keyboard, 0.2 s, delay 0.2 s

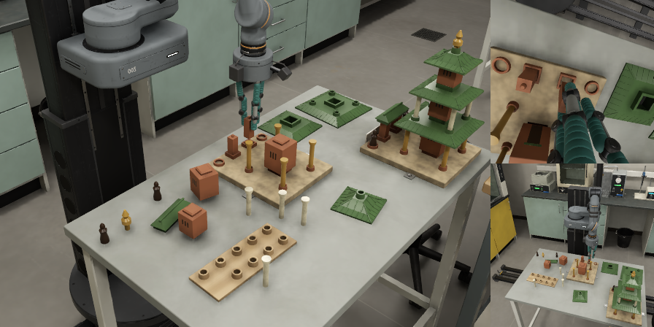R 20 764 1314, -1 100 0, -29 0 96, 24. Camera 856, 0 57 82, 100 0 0

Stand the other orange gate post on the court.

> x4
